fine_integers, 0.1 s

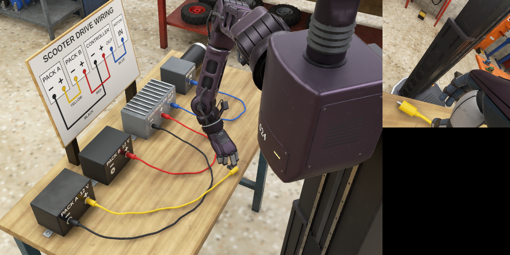R 53 -349 81, -2 -4 -100, -35 94 -2, 26, tips 13 20 104, 20 59 105, 5 59 105, -8 34 56, -18 33 50. Base. Camera 421 492 1072, -21 -70 -68, -96 29 0
5349,-34896,8083,5561,-30608,471,2633,1258,1986,10431,2002,5886,10523,513,5873,10506,-846,3390,5569,-1816,3331,4973,0,0,0

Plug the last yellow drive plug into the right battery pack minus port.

3607,-35507,8326,6980,-29981,205,2653,1267,1967,10433,2002,5889,10521,512,5847,10502,-849,3393,5578,-1759,3367,4943,9,11,2
